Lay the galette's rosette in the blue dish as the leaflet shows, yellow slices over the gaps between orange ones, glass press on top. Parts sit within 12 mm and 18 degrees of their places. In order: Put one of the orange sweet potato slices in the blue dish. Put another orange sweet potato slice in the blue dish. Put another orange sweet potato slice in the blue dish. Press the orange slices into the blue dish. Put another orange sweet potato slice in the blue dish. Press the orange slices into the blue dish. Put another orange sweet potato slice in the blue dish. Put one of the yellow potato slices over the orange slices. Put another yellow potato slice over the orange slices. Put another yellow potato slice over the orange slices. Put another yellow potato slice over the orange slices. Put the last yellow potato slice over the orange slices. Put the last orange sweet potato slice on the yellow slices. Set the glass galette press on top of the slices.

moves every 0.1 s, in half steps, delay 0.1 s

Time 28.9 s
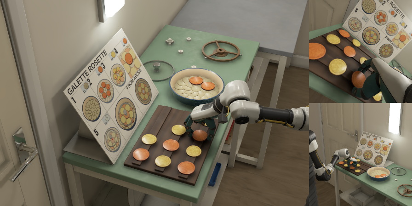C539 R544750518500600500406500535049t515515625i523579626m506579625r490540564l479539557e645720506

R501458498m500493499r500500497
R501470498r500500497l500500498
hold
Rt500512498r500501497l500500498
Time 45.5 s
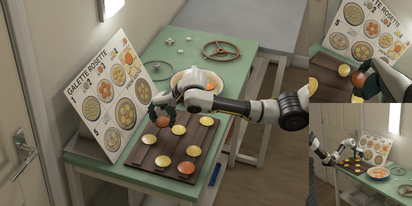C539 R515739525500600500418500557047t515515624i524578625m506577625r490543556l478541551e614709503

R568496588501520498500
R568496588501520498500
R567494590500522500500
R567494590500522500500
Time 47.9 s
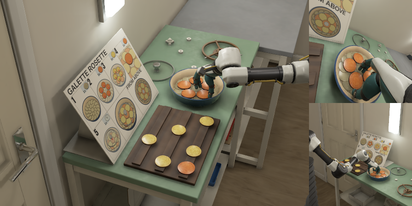C539 R551747577500600500446500584058t515510624i524583625m506582625r490540563l479539557e646700544

R499462444500474500500t500499500i500501500m500502500r500500502l500500502
R499476428501468498500t500499500r500500502
R500488420500466500500m500501500
R498494419500464500500
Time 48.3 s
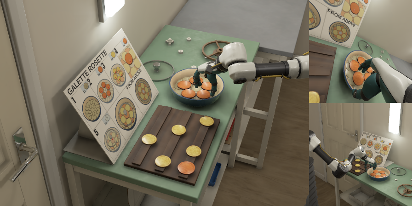C539 R551739564500600500430500572059t515510624i524584625m506584625r490540566l478539559e650699546

R498498419498464499500
R496500419498464499500
R497504423500466500500
R497508432500470500500
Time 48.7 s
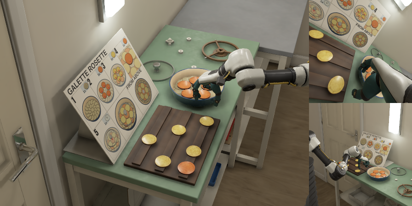C539 R551739547500600500414500551059t515510624i524584625m506584625r490541566l478539559e652705540

R500516448498476499500
R499522465498482499500
R499520480500490500500
hold
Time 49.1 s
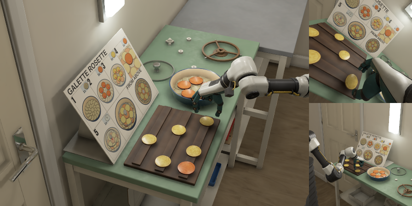C539 R551743537500600500407500536059t515510624i524584625m506584625r490541566l478539559e653710534

hold
hold
R501498498
R501500498
R499514497
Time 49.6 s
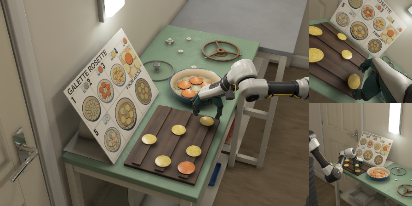C539 R551744537500600500406500535059t515510624i524584625m506584625r490541566l478539559e653710534

R499530497
R499532497497500501500
R499526497t500506500i500494500m500494500
R501514498500500500500t500502500i500499500m500499500
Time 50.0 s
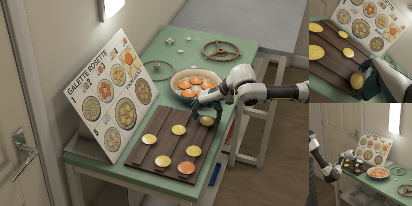C539 R551750537500600499406500535059t515510624i524584625m506584625r490541566l478539559e654712531

R501504498t500507500i500497500m500498500r500500499l501500499
Rt500504500i500495500m500495500r500499500l501500500
Rt500504500i500495500m500495500
Rt500499500i500499500m500495500r500500501
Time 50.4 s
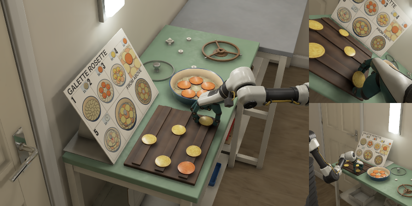C539 R551752537500600499406500535048t515515625i524579626m506579625r490540566l479539559e654712530

Rt500503500i500499500m499500500
Rt501509499i499497500m500499500r500501498l500500499
R501496498t501514498i499495499m500497499r500500497l500500497
R501488498t501511498m500496499r500500497
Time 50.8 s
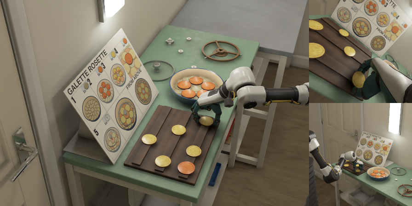C539 R551752537500600499406500535046t515517624i524578626m506578625r490540565l479539559e654712530

R501478498t500511498i500492499m500493498r500500497l501500497
R501466498r500500497
R499458497m500494499r500500497l500501498
R501470498r500500497l500500498
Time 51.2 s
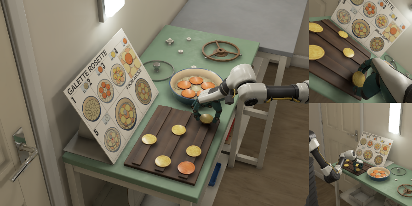C539 R551747537500600500406500535044t515518624i524576625m506577625r490540561l479539555e653710533

hold
Rr500501497l500501498
R499498497
R498494499
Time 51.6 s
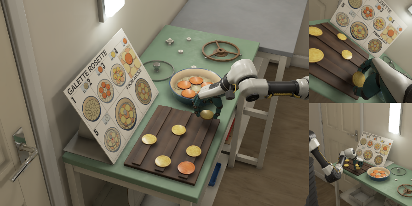C539 R551744537500600499406500535043t515518624i524576625m506577625r491541558l479541552e653710534

R496482509r499501499l500501499
R495470524502498501500
R490472546502496501500
R488480566500496500500r500501499l500500499
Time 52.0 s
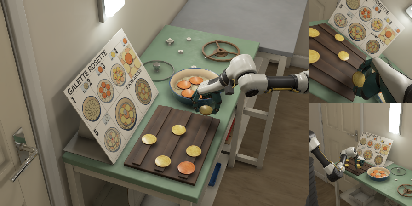C539 R549740543500600500406500534043t515518624i524576625m506577625r490542557l478542552e652704542

R484488582500496500500
R482492592500494500500
R480494596500494500500
R480496596500494500500
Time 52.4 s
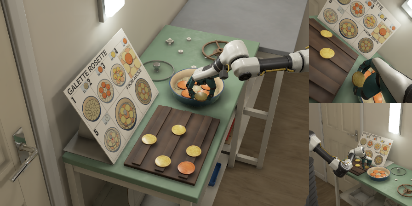C539 R546739560500600500405500530043t515518624i524576625m506577625r490542556l478542551e651694551

R481496594502494501500
R482496592502496501500
R482496586502496501500
R485500578500496500500
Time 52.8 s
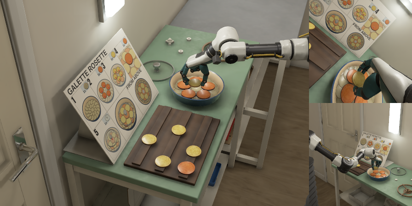C539 R542739581501600500404501527043t515518624i524576625m506577625r490542556l478542551e645687556

R487506568500496500500
R489514558502496501500
R494522541
R497530523
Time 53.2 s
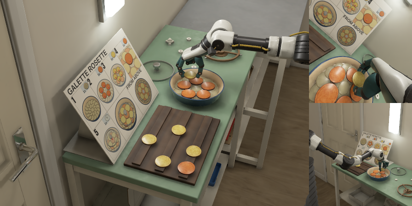C539 R538743596501600500403501523043t515518624i524576625m506577625r490542556l478542551e632687552

R499528508502500501500
R500522500t501508499i499496499m500496499
R503510497t500503500i500499500m500499500
R503502497t500499500i500501500m500501500
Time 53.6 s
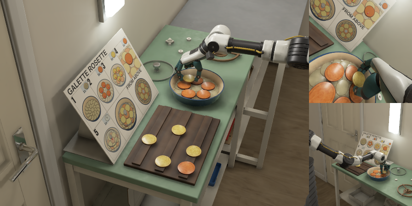C539 R538748598500600500403500523044t515518624i524577625m506577625r490542556l478542551e628688549

Rt500497500i500503500m500503500
Rt500497500i500503500m500503500
hold
Rr500499502l500499501
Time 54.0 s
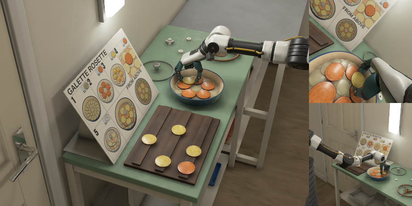C539 R538748598500600500403500523051t515514624i524580625m506580625r490542556l478542551e628688549

Rt500499500i500501500r500497503l501497503
R503492497t500499500r500499506l501498505
R502476494r500499504
R502460490r500500503l500500502
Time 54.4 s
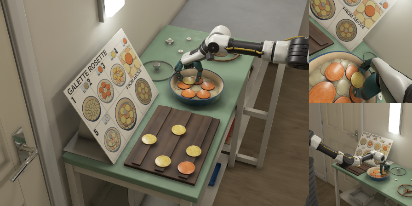C539 R538747597500600500403500523052t515513624i524581625m506580625r490540561l479539555e629688549

R497454471i499500500r500500502l500500502
R493460448499502502500t500496500i499503500m500504500r500500502
R489474422499504502500r500500502
R485486405498504499500r500500502l501500502
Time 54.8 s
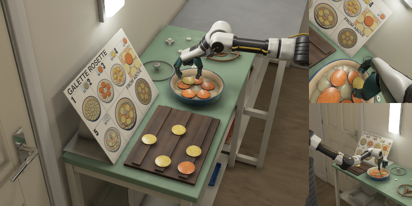C539 R537740590499600500403499524056t515512624i523582625m506582625r490540564l478539557e634687552

R481492397498504499500r500500502
R481494397500504500500l500500502
R483498398500506500500
R481498397
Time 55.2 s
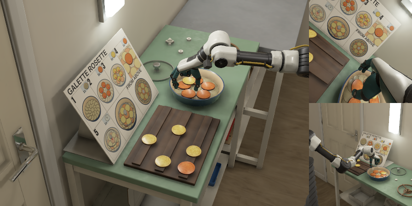C539 R533739568499600500404499528059t515510624i523583625m506584625r490540566l479539559e636695546

R481498397500504500500
R482498396500504500500
R482498396501504498500
R481498399501504498500
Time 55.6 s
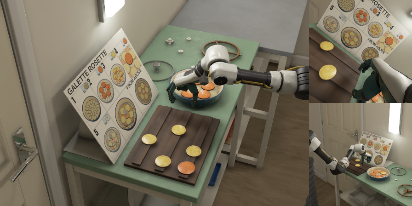C539 R529739543500600500405500532059t515510624i523583625m506584625r490540566l478539560e630708527

R483504409500504500500
R487510421500504500500
R492520445
R497524466500502500500
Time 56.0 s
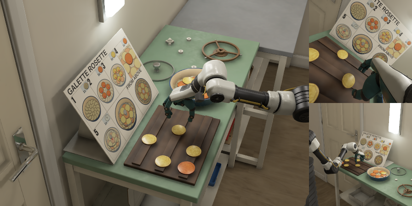C539 R526741528500600500406500534059t515510624i523583625m506584625r490540566l478539560e626713513

R500516485
hold
hold
hold
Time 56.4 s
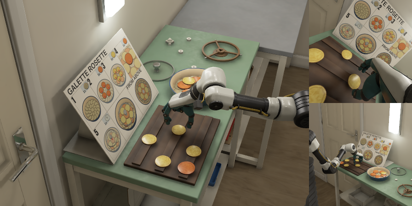C539 R525744525500600500406500535059t515510624i523583625m506584625r490540566l478539560e626714508

R501514498
R500530500
R500534500
R501524498t500506500i500494500m500494500
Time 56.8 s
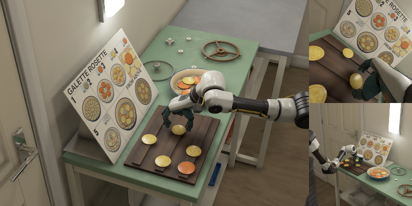C539 R525749525500600500406500535059t515510624i523583625m506584625r490540566l478539560e626715508

R503512499t500502500i500499500m500499500
R503502499t501507500i500497500m500497500r500500499l501500499
Rt500504500i500495500m500495500r500500501l501500500
Rt500504500i500495500m500495500
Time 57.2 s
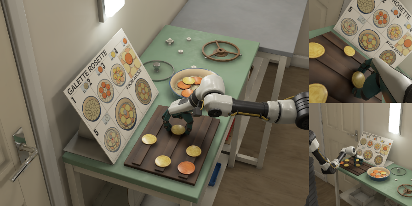C539 R525752525500600500406500535051t515515624i523580625m506581625r490540565l479539559e627715507

Rt500499500i501500500m500495500r500500501
Rt500504500i500499500m500500499r500500499
Rt501509499i500497499m500499499r500500498l500500498
Rt501513498i499495499m500497499r500500497l500500497
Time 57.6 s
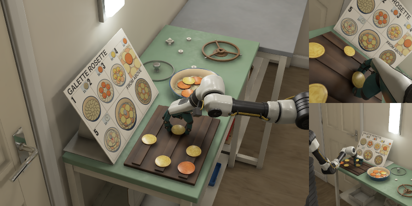C539 R525752525500600500406500535048t515515624i524578625m506578625r490540566l479539560e627715507

R501488498m500495499r500500497
R501476498i499493499m500493499r500500497l501500497
R501462498r500500497
R503458499t500510499i500493500r500500497l501501498
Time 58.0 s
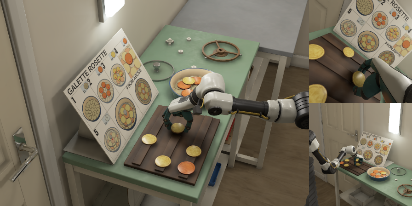C539 R525748525500600500406500535044t515518624i523577625m506577625r490540562l479539555e626714508

R501470498i500494500m500495499r500500497l500500498
hold
Rr500501497l500500498
hold
